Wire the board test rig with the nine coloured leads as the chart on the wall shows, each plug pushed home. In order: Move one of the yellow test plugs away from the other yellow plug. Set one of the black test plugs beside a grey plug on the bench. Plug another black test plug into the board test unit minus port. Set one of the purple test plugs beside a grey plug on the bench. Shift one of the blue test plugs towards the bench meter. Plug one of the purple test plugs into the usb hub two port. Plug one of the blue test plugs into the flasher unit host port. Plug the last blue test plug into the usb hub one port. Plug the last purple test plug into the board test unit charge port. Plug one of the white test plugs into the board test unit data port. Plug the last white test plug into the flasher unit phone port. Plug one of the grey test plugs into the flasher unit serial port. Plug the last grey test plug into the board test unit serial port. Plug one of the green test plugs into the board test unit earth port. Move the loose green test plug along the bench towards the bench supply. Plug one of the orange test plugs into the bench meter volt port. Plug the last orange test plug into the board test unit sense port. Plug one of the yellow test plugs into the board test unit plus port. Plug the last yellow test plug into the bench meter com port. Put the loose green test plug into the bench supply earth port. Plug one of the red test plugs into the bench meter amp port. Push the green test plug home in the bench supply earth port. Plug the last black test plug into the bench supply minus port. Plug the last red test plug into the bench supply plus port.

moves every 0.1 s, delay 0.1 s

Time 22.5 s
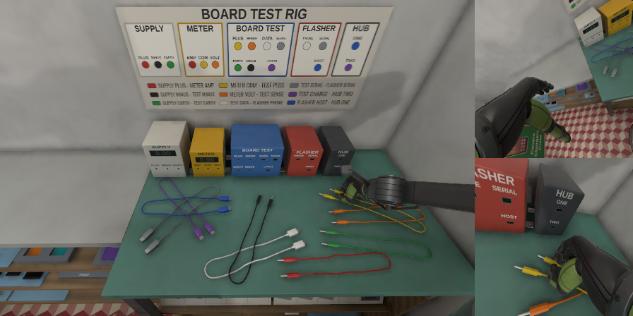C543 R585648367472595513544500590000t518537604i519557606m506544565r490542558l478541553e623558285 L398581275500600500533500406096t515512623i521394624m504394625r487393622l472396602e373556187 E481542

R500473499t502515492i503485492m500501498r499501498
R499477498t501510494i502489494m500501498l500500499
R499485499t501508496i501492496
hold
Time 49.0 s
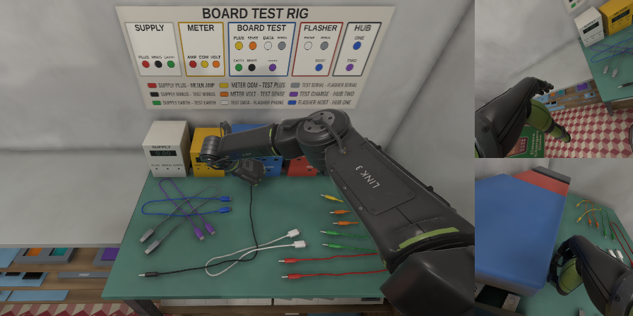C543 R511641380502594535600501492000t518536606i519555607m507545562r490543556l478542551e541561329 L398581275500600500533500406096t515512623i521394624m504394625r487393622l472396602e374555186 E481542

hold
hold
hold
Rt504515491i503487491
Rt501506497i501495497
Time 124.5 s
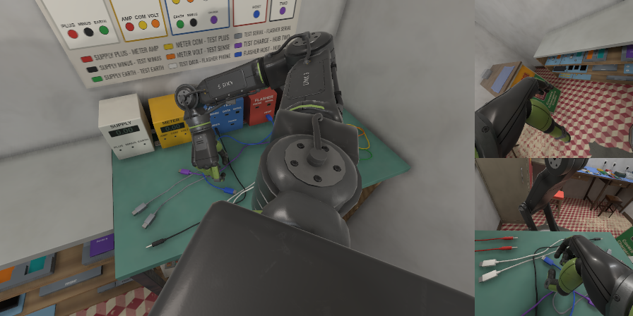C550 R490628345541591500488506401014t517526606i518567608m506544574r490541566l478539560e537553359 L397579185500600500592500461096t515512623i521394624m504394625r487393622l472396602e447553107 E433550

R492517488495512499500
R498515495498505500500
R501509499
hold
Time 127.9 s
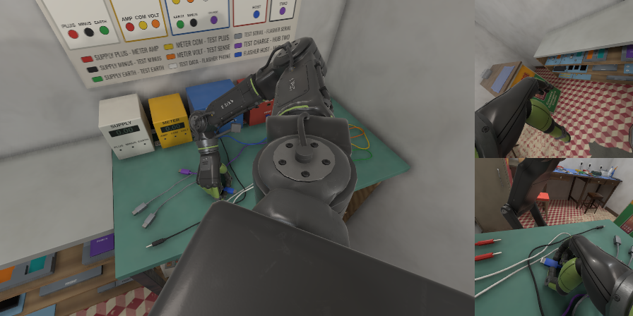C550 R492646339542590488473500404005t519531605i518559606m506544574r490541565l479539559e532557361 L397579185500600500592500461096t515512623i521394624m504394625r487393622l472396602e447553108 E433550

R501498500m500500497r500500497
R503490501t501520489i504481489m500500497r500500497l500500498
R507469507502495501500t501518491i502482489m500500497l501500498
R511451513503490502500t501513493i502485491m500500497r500500497l501501498
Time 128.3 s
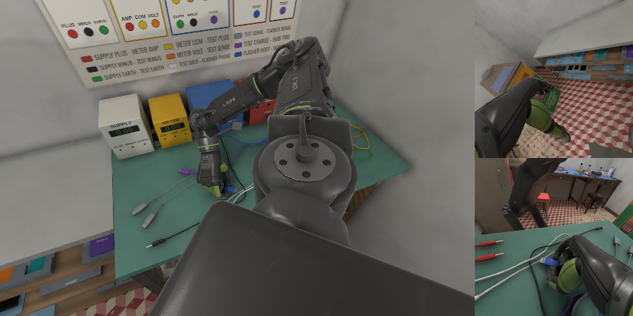C550 R493642339542590489474500403003t519533606i519559608m506544570r490540561l479539556e534556360 L397579185500600500592500461096t515512623i521394624m504394625r487393622l472396602e447553107 E433550

R515442516505488502500t501509496i502489494m500500497r500500497l500501498
R517441518507486502500t501511494i502487492m500500497l500500498
R518446520508483504500t501514493i503486491m500500497r500501497l500500498
R520453522509480505500t501516491i502484489m500500497l500501498e523504488
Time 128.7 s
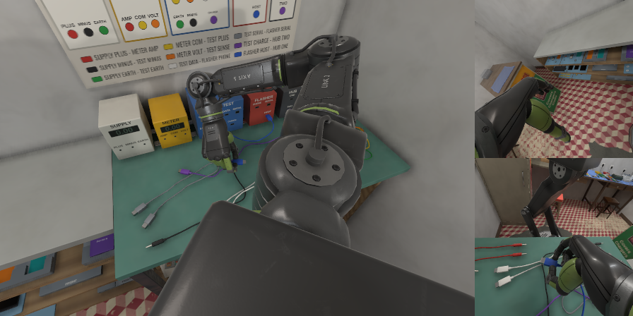C550 R499618348538592505493508401003t519533606i521559608m506544566r490540558l479540553e547554356 L397579185500600500592500461096t515512623i521394624m504394625r487393622l472396602e447553107 E433550

R520464523510478506500t502518490i503482487e521507489
R520474522510477507500t502520488i505480486m500501498r499501499l500501499
R519482521509476508500r499501499l500501499e521501488
R519487521507476508500r499502499e521496487
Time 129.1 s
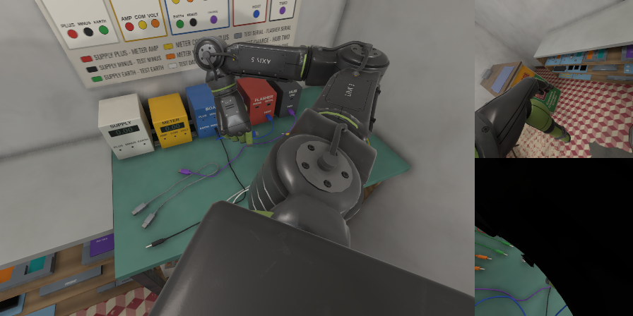C550 R507603359521593529524523406004t519533606i518559608m506545563r490542556l478541552e558556351 L397578185500600500592500461096t515512623i521394624m504394625r487393622l472396602e447553107 E433550

R519490521506476507500e521492486
R519493521505476507500e521493484
R520496522503475506500e522490483
R520498523502474504500t502516491i504484489e519486482
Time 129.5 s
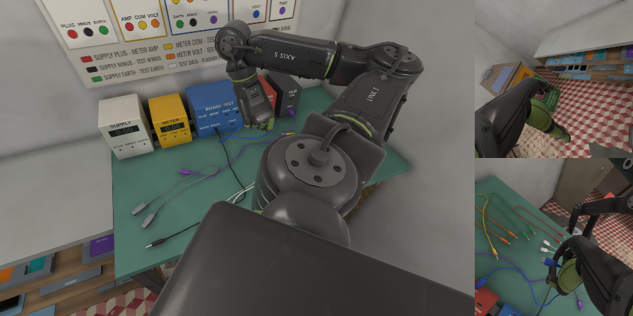C550 R514600369497592539553535423004t519533606i518559608m506545563r490543556l478542551e567554344 L397579185500600500592500461096t515512623i521394624m504394625r487393622l472396602e447553107 E433550

R521500524501474501500t501511494i503487492m500500499l500500499e515483485
R522501525500474499500t501513493i503485491e511479487
R522502526500475496500t501515492i503484489e508475489
R523504526501475493500t501517490i501482487l501500500e505475491
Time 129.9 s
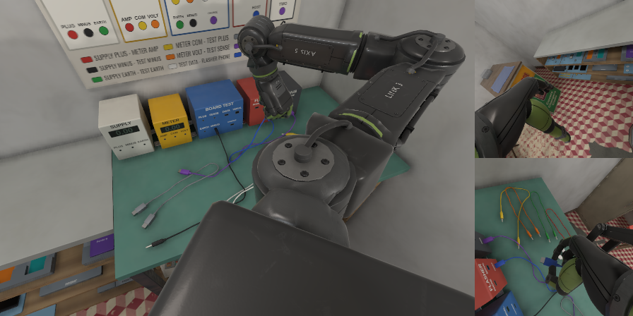C550 R524601380480592535578536449004t519533606i521559608m506545562r489543556l478542550e574546337 L397579185500600500592500461096t515512623i521394624m504394625r487393622l472396602e447553107 E433550

R524506526502475491500t502519488i503480485m500500501e501479494
R525508527503476489500t502519489
R526511526505478488500
R527514526507478488500
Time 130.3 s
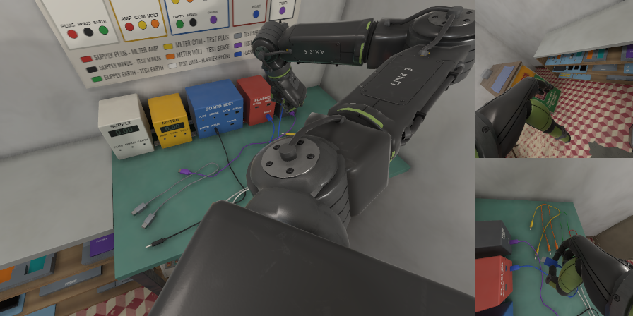C550 R535605392482593531595525483004t518533606i518559608m506545563r489543556l478542550e575537335 L397578185500600500592500461096t515512623i521394624m504394625r487393622l472396602e447553107 E433550

R528517527508478488500
R529520528508478489500
R530522528509478490500e504499495
R528523528509479492500
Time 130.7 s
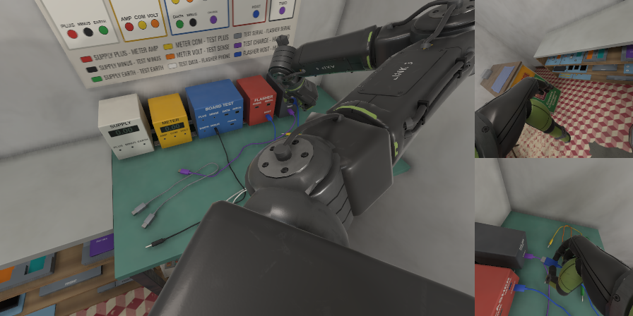C550 R548613405486592536598508518004t518533606i518559608m506545563r489543556l478542550e576533333 L397578185500600500592500461096t515512623i521394624m504394625r487393622l472396602e447553107 E433550

R518524525506485496500
R506524521503492498500
R499519515502497499500
R496512509
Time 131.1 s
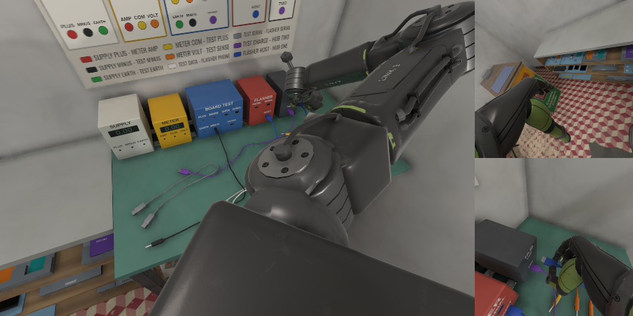C550 R554623415484590540593500537004t518533606i518559608m506545563r489543556l478542550e575535335 L397578185500600500592500461096t515512623i521394624m504394625r487393622l472396602e446553107 E433550

R496505503t502518490i504482487
Rt501513493i503485490m500500499r500500499
R499499499t501509496i502489493m500501499r500501499
Rt501508496i501490493r500500499
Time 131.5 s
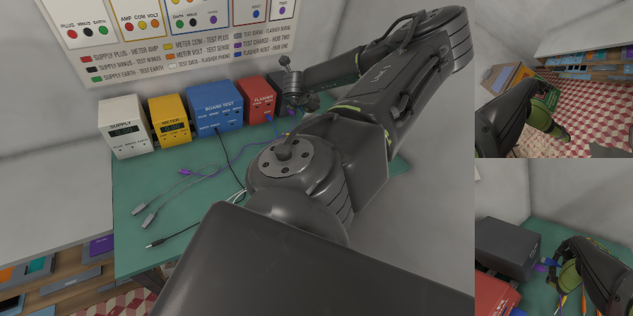C550 R554625417484590541593499537004t518533606i519559608m506545562r490543555l478542550e573537337 L397578185500600500592500461096t515512623i521394624m504394625r487393622l472396602e447553107 E433550

hold
Rm500500501
R498499499
R498499499
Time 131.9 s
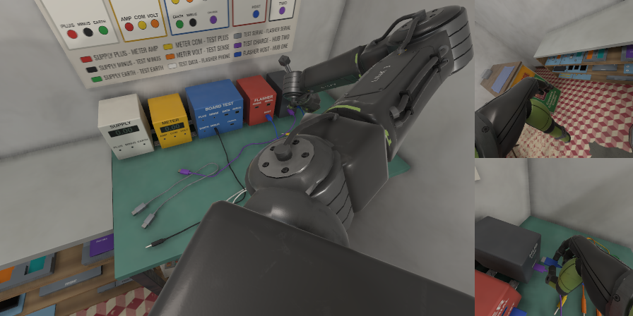C550 R554626417484590541593499537004t519533606i518559608m506546562r490543555l478542550e573537337 L397578185500600500592500461096t515512623i521394624m504394625r487393622l472396602e447553107 E433550

hold
R499499500
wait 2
R499500502496499502500
R498500505492498504500
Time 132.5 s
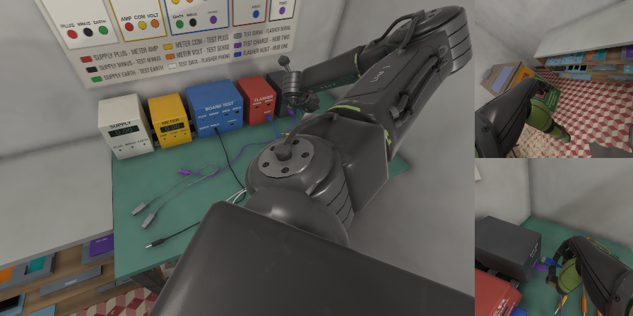C550 R553626417484590541593499537004t519533606i518559608m506546563r490543555l478542550e573538337 L397578185500600500592500461096t515512623i521394624m504394625r487393622l472396602e446553107 E433550

R498499507495498503500
R497499506
R498499503
R499499501500500500500
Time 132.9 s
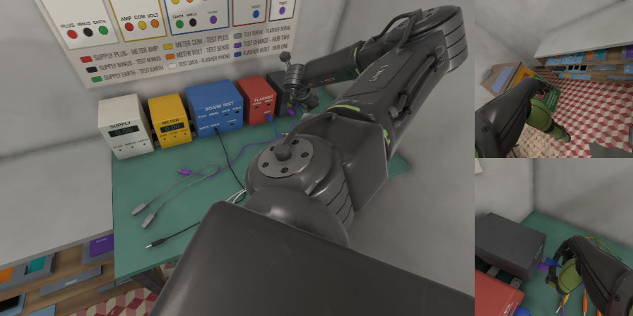C550 R553626419480592534592506539004t519533606i518559608m506546563r490543555l478542550e572538338 L397578185500600500592500461096t515512623i521394624m504394625r487393622l472396602e446553107 E433550

hold
hold
hold
hold
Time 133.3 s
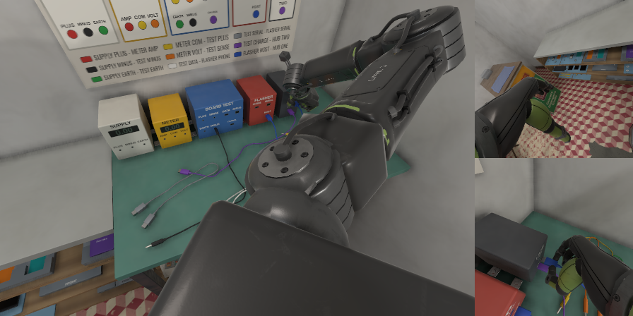C550 R553626420480592534592506539004t519533606i518559608m506546563r490543555l478542550e571538339 L397578185500600500592500461096t515512623i521394624m504394625r487393622l472396602e447553107 E433550

R498498500
R498498501
R498498502
R497498504
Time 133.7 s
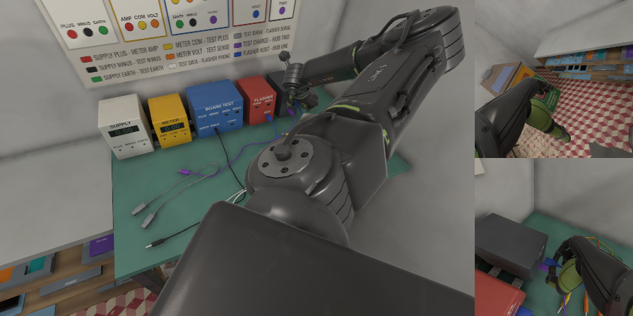C550 R552626420480592534592506539004t519533606i518559608m506546563r490543555l478542550e571538339 L397578185500600500592500461096t515512623i521394624m504394625r487393622l472396602e447553107 E433550

R497499504
R497499504
R497498503t501510496i503488492m500499500r500500501l500500501
Rt501512495i503486491
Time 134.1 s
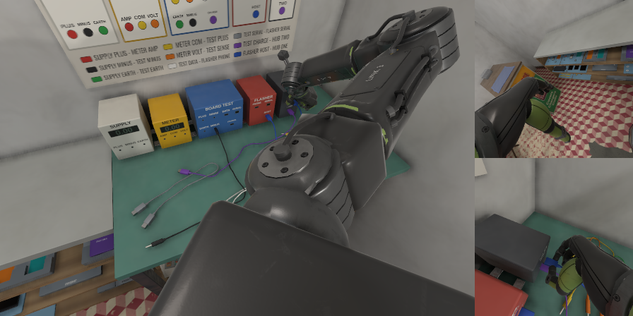C550 R552626422480592534592506539004t519533606i518559608m506546563r490543555l478542550e570539340 L397578185500600500592500461096t515512623i521394624m504394625r487393622l472396602e446553107 E433550

Rt502514493i504484489
Rt502516492i502482487
Rt502518491i503481486
Rt503519490i505480486
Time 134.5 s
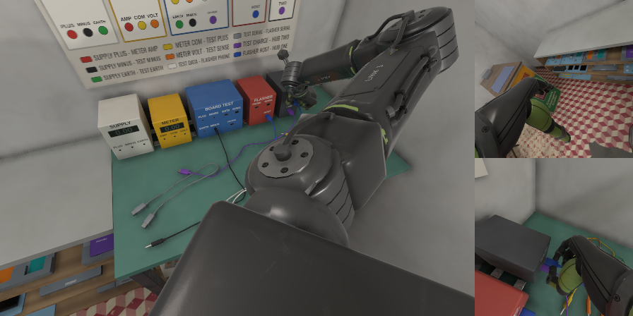C550 R551626422480592534592506539004t518533606i518559608m506545563r490543556l478542551e570539340 L397578185500600500592500461096t515512623i521394624m504394625r487393622l472396602e446553107 E433550

hold
hold
hold
R498500501501499502500
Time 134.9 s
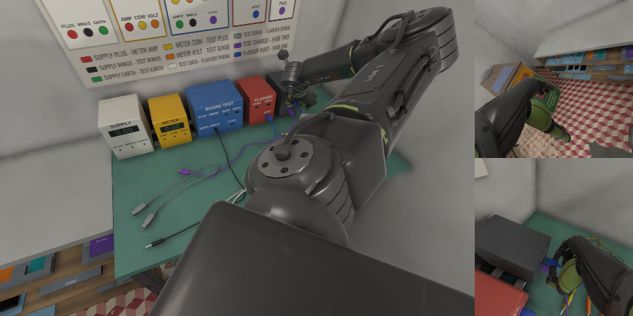C550 R551626422480592534592506539004t518533606i518559608m506545563r490543556l478542551e570539340 L397578185500600500592500461096t515512623i521394624m504394625r487393622l472396602e446553107 E433550

hold
R497500503501500501500
R496499504
R494498505
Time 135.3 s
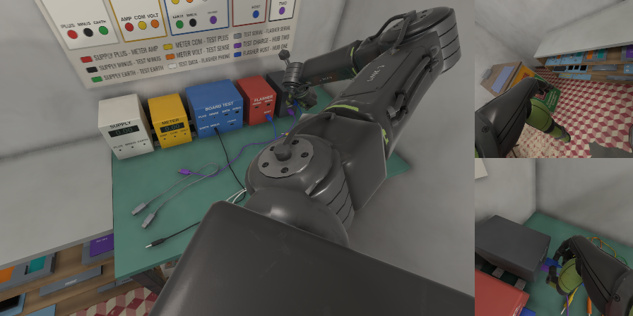C550 R551626422478591535592507539004t518533606i518559608m506545563r490543556l478542551e571539340 L397578185500600500592500461096t515512623i521394624m504394625r487393622l472396602e446553108 E433550

R493498506
R493499507
R493499508
R492498508
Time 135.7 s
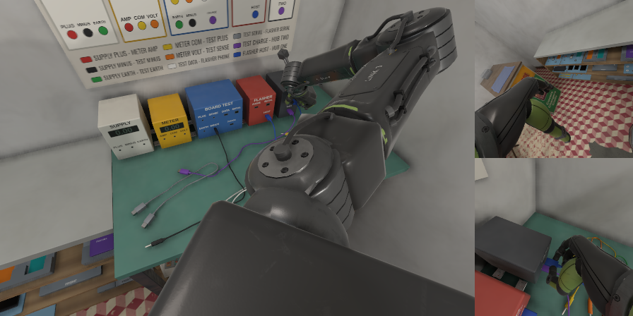C550 R551626423478591535592507539004t517533606i518559608m506545563r490543556l478542551e570539341 L397578185500600500592500461096t515512623i521394624m504394625r487393622l472396602e446553108 E433550

R492499508
Re499505502
R492500507
hold
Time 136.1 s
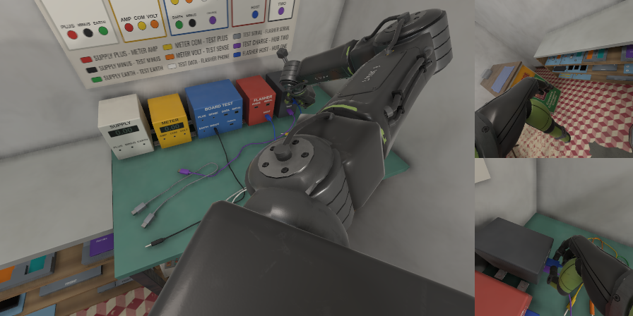C550 R550625425478591535592507539003t516534606i518559608m506545563r490543556l478542551e569540342 L397579185500600500592500461096t515512623i521394624m504394625r487393622l472396602e446553108 E433550

R494500504
R494500505
hold
hold
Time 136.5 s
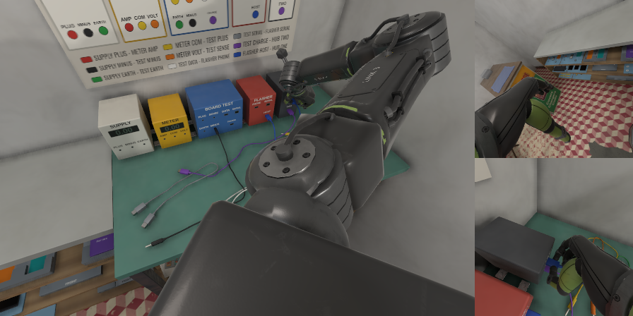C550 R550626425478591535592507539003t517534606i518559608m506545563r490543556l478542551e569540342 L397579185500600500592500461096t515512623i521394624m504394625r487393622l472396602e446553108 E433550

R494499505
R496499503
R499500500t506518491i505480484
R499500499
R499500499
hold
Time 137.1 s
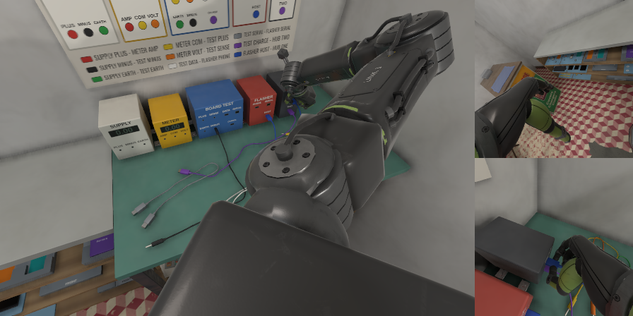C550 R551626424478591535592507539004t518533606i518559608m506545563r490543556l478542551e570540340 L397579185500600500592500461096t515512623i521394624m504394625r487393622l472396602e446553107 E433550

R497499502
hold
hold
hold
R496499503500499501500
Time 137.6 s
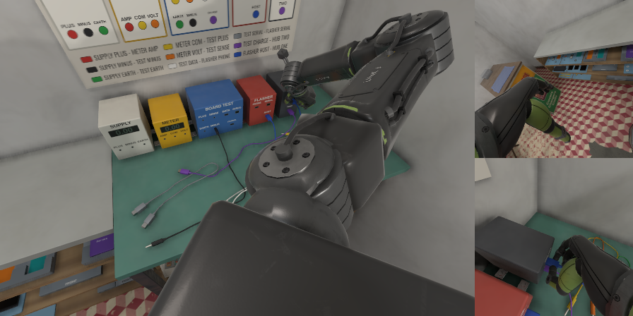C550 R551626424478591535592507539004t518533606i518559608m506545563r490543556l478542551e570540341 L397578185500600500592500461096t515512623i521394624m504394625r487393622l472396602e446553107 E433550

R495498505
R494498506501499501500
R493497508501499501500
R494498508
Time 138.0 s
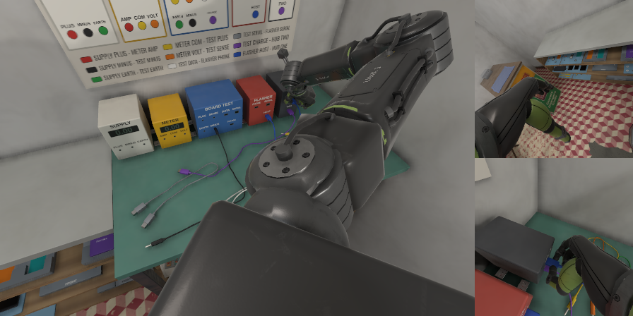C550 R550626424477591535591508540004t518533606i518559608m506545563r490543556l478542551e570540341 L397578185500600500592500461096t515512623i521394624m504394625r487393622l472396602e446553108 E433550

Rt502520488i504481487
R494499507
hold
R495500506
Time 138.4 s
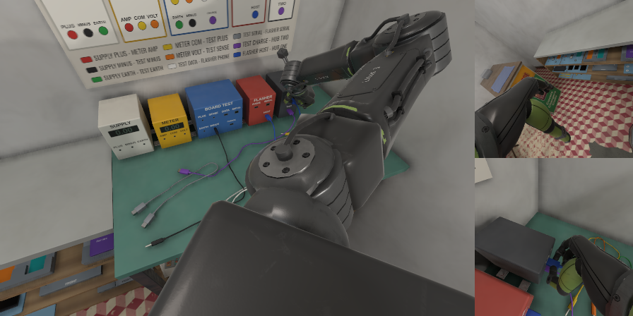C550 R550626425477591535591508540003t516534605i518560608m506545563r490543556l478542551e569540342 L397579185500600500592500461096t515512623i521394624m504394625r487393622l472396602e446553108 E433550

hold
hold
Rt505519489
R497500503
R499500501
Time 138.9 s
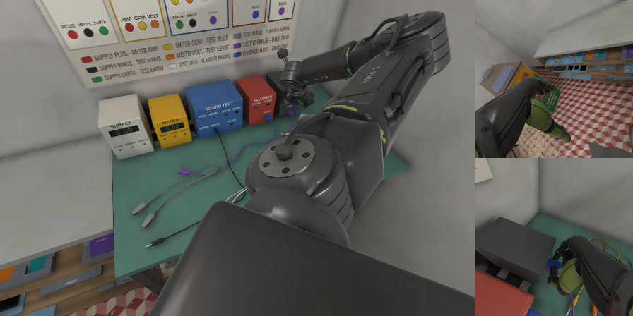C550 R550626425477591535591508540003t516534605i518560608m506545563r490543556l478542551e569540342 L397579185500600500592500461096t515512623i521394624m504394625r487393622l472396602e446553108 E433550

R500500499
R500500499
R499500501
R498500502
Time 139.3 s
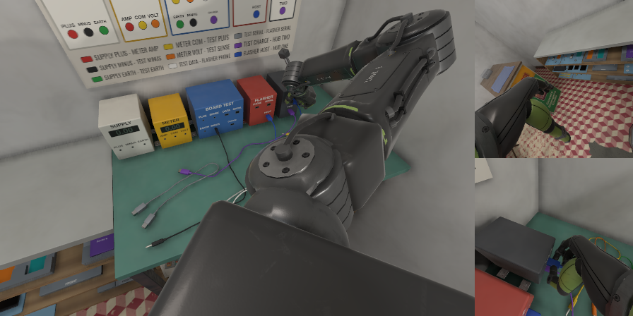C550 R551626424476590535591508540003t517534606i519560608m506545563r490543556l478542551e570539340 L397579185500600500592500461096t515512623i521394624m504394625r487393622l472396602e446553107 E433550

hold
hold
R496499503499500501500
R494498505499501503500
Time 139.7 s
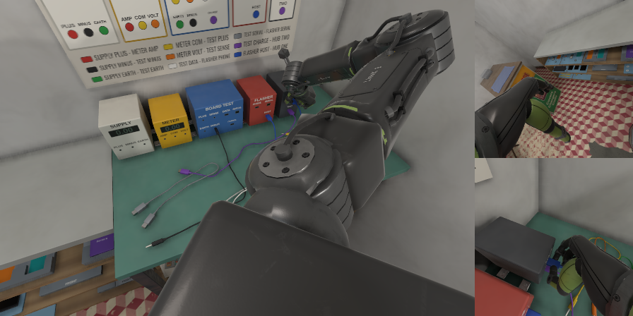C550 R550626425476590535591508540003t517534606i519560608m506545563r490543556l478542551e570540341 L397579185500600500592500461096t515512623i521394624m504394625r487393622l472396602e447553108 E433550

R494498506
R494498508500500501500
hold
R494499507
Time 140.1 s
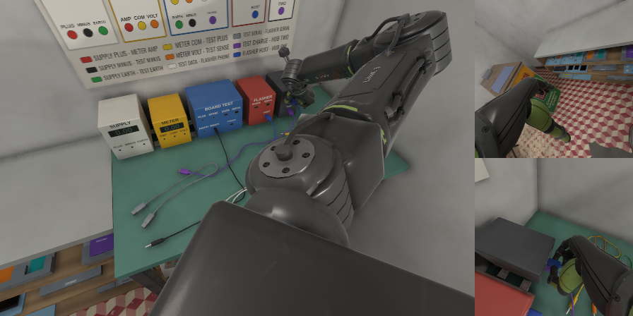C550 R550626425475591534592511538003t515534605i518560608m506545563r490543556l478542551e569540342 L397578185500600500592500461096t515512623i521394624m504394625r487393622l472396602e446553108 E433550

hold
R494500507
hold
hold
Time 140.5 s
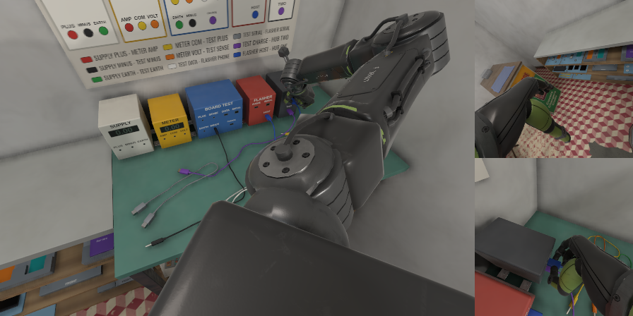C550 R550626426475590535592511538003t515534605i518560608m506545563r490543556l478542551e569540342 L397579185500600500592500461096t515512623i521394624m504394625r487393622l472396602e446553108 E433550

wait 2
R496500505
R499500502
R499500501
R499500501
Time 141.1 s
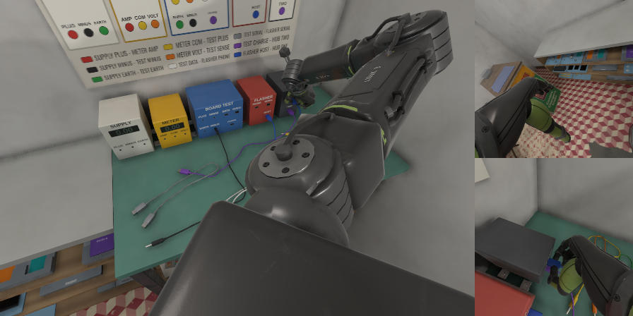C550 R550626425475590535592511538003t516534605i519560608m506545563r490543556l478542551e570540341 L397579185500600500592500461096t515512623i521394624m504394625r487393622l472396602e446553108 E433550

R498500502
R497500504
hold
hold
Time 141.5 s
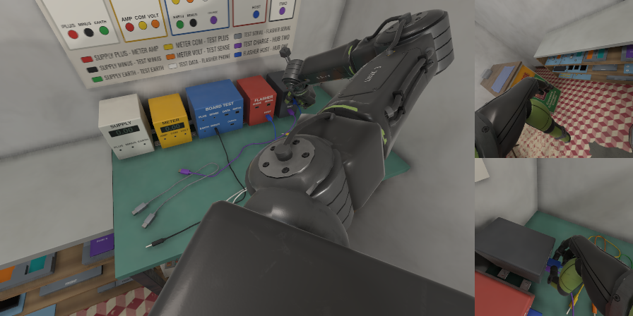C550 R550626425475590535592511538003t516534605i519560608m506545563r490543556l478542551e570540341 L397579185500600500592500461096t515512623i521394624m504394625r487393622l472396602e446553108 E433550

hold
R496500504499501501500
R494499505499503502500
R494498507
R494498508
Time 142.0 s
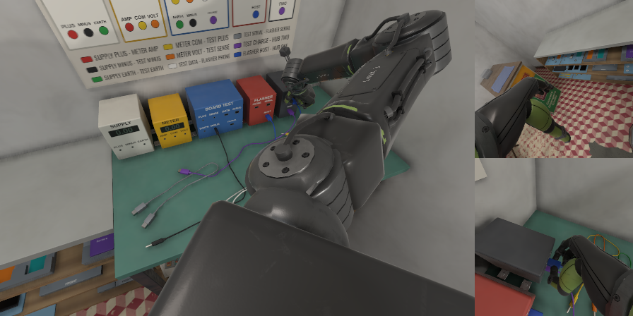C550 R550626425475590534593512536003t515534605i519560608m506545563r490543556l478542551e569540342 L397579185500600500592500461096t515512623i521394624m504394625r487393622l472396602e446553108 E433550

hold
R494499507
R494500507
hold
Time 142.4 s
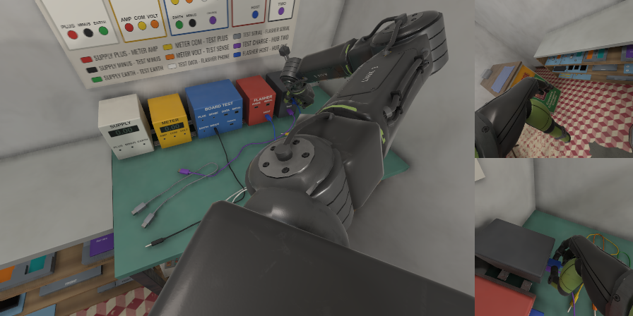C550 R550626426475590535593513535003t515534605i518560608m506545563r490543556l478542551e569540343 L397579185500600500592500461096t515512623i521394624m504394625r487393622l472396602e446553108 E433550

R494501508
hold
R494500508
hold
R497500505
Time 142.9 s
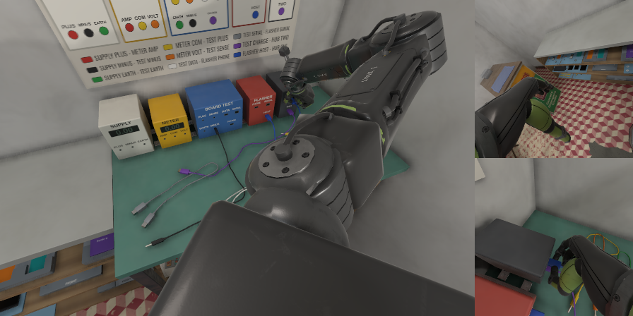C550 R550626426475590535593512535003t514534605i518560608m506545563r490543556l478542551e568540343 L397579185500600500592500461096t515512623i521394624m504394625r487393622l472396602e446553108 E433550

R499500502e504502497
R500500501
R499500500
R499500502
